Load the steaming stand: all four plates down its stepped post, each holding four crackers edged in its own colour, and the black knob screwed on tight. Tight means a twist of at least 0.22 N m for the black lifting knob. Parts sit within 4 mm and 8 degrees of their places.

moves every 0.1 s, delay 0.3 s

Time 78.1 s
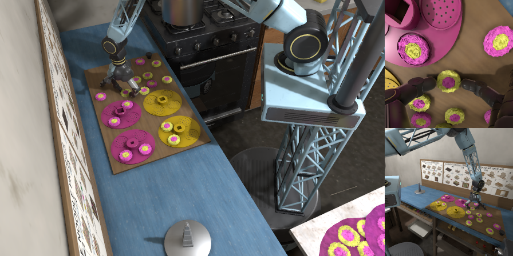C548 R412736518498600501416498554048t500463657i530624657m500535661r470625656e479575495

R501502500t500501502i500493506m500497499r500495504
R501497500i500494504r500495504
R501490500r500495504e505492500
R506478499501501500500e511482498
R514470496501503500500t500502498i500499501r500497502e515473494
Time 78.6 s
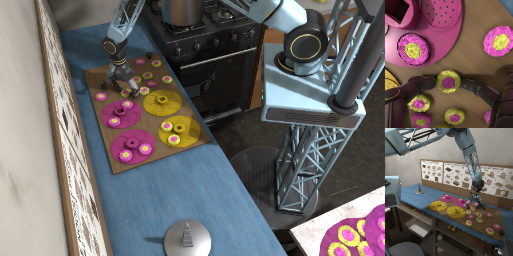C548 R412736518498600501416498554048t500463660i530616664m500534661r470618663e479574495

R529474490500508500500e518468488
R543484485500513500500e518468484
R552493482500517500500
R554497483501518500500
R554500482500518500500
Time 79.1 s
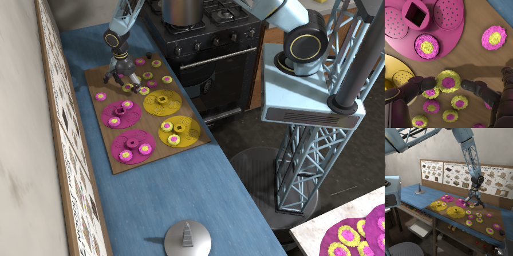C548 R423725514498600502422497562048t500463659i530613666m500534660r470613666e487561491

R553501482500518500500
R554501482500518499500
R552502482501517499500
R545503485501514499500
R538505487500511499500
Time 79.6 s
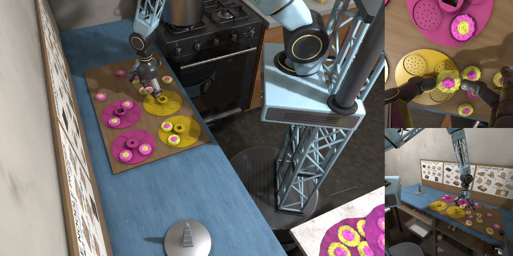C548 R448725506497600503444496583048t500463659i530613666m500534660r470613666e495549483

R526506491
R517506494500503499500
R508504498
hold
hold
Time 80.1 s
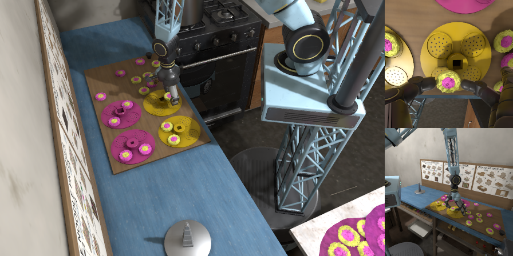C548 R469727499499600504462496592048t500463659i530613666m500534660r470613666e497547480

hold
R501503497
R503506495
R504511495499500501500
R503514497
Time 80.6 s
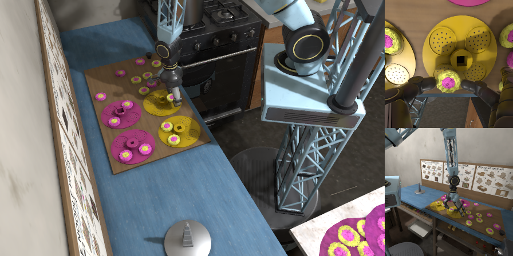C548 R469727499499600504462496592048t500463659i530613666m500534660r470613666e497547480

R502514499
R500511499
Rt500501500m500499500
R500500500t500500501m500501500
Rt500499502
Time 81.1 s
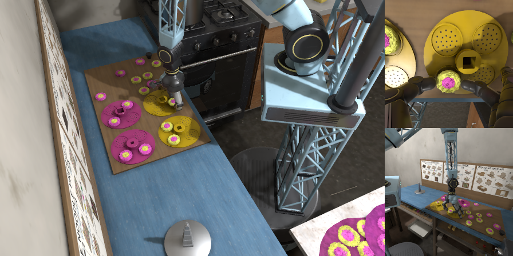C548 R471734497498600503462496592048t500463659i530613666m500534660r470613666e493552483

Rt500499502m500501501
R500498500t500498503m500501502
Rt500498504i500501499m500503505r500501500
R501498500t500499502i500506496m500503505r500506496
Ri500509493m500502503r500508494
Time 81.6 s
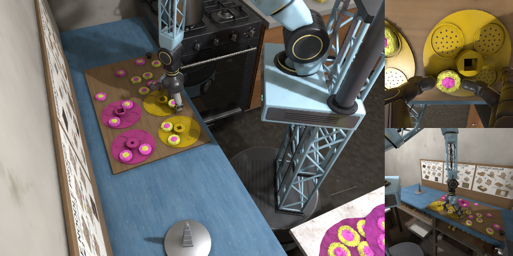C548 R471734497498600503462496592051t500461661i530613666m500535661r470613666e493551483

Ri500508493r500508494
Rt500500499i500504496r500506495
R500499500i500503497
R500493500t500499500i500503498
R499486502i500506495r500501499
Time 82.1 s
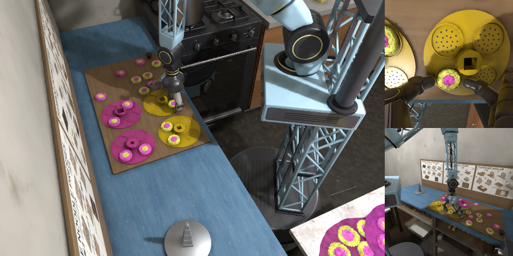C548 R471733497498600503462496592055t500460664i530619662m500539666r470622660e494551483

R493481511i500505496r500501499
R487480522i500504496
R479485535
R475492542
R473498547
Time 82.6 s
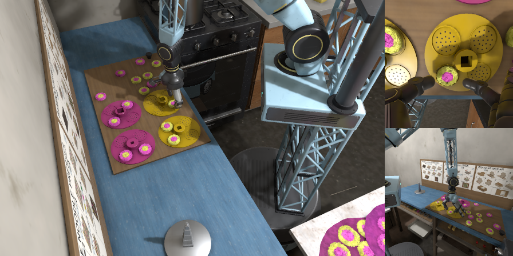C548 R469727500498600503462496592056t500459664i530623659m500539666r470624657e498546483

R472500547
R472500547
R472500547500500500500
R472500547
R473500547
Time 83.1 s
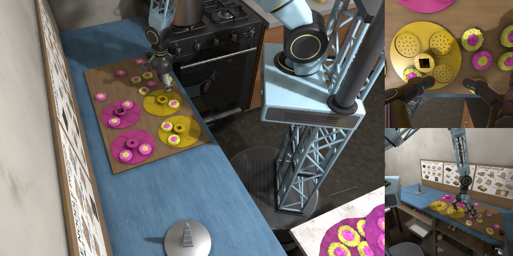C548 R454724524499600503462497592056t500459664i530624657m500539666r470624657e496551494

R472500547
R472500547500500501500
R472500547
R472500547
R473501547500500500500
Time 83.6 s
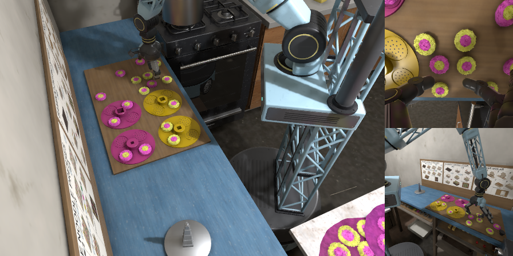C548 R440724549499600502462498592056t500459664i530624657m500539666r470624657e492560507

R473502546
R475504541
R479504536
R484505525
R490505517
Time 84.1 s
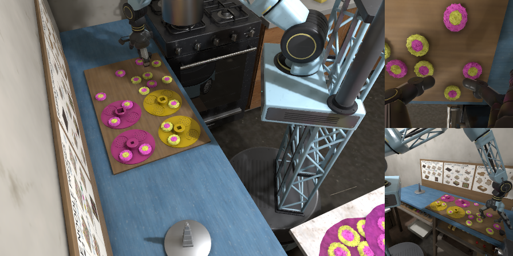C548 R426725573500600502462498592056t500459664i530624657m500539666r470624657e488574519

R496503507
hold
hold
hold
R501504500
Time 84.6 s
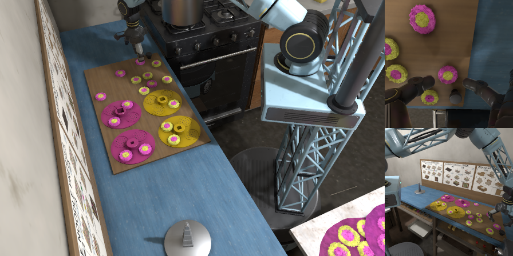C548 R421727581499600502462498592056t500459664i530624657m500539666r470624657e487580523

R503509500
R503515500
R501518500
R500516500
R500511500
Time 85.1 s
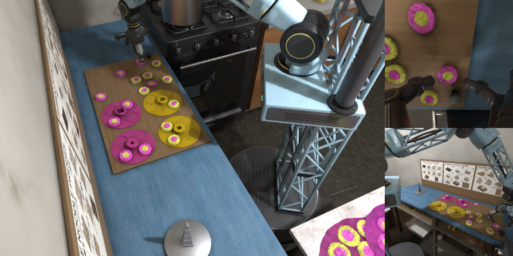C548 R422729581499600502462498592056t500459664i530624657m500539666r470624657e486582524

R501505500
hold
hold
R501505500t500503495m500496495
R501508500t500505495m500495494
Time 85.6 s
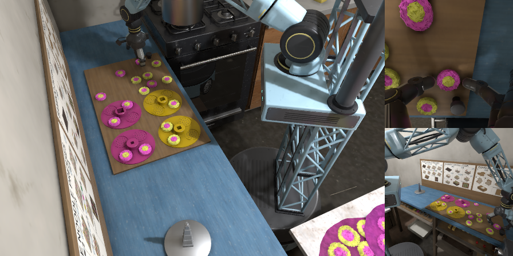C548 R422735581499600502462498592056t500460663i530624657m500539666r470624657e485585525

R500508501m500495495
R500507501t500502499m500501499
Rt500498505i500498502m500498501r500498502
Ri500495505m500498501r500494505
R501503501t500500503i500493506m500497499
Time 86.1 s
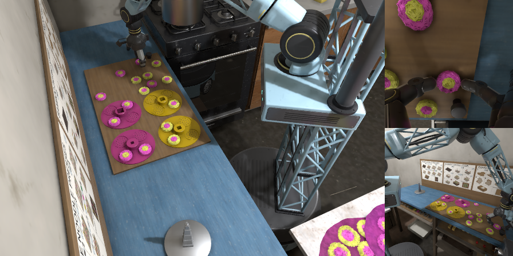C548 R422736581499600502462498592049t500463657i530624657m500535660r470624657e485586525

R501503501r500495504
R501498501t500501501i500497502r500495504
R501490500i500497502r500495504
R499479495t500502499i500496503r500496503
R497470487500501500500
